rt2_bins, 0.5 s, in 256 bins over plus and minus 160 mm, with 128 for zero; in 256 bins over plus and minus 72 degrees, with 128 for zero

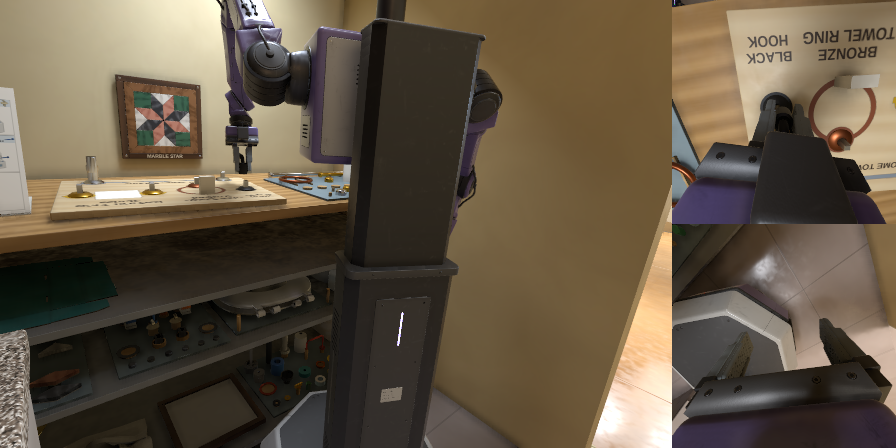R 200 -241 421, 0 0 -100, 0 -100 0, 94. L 402 296 941, -30 -4 -95, -11 99 -1, 25. Base. Camera -716 296 1082, 93 -26 -27, -25 -97 7

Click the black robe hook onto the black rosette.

0 128 128 128 128 128 128 0 129 128 122 128 128 128 255 128 128 128
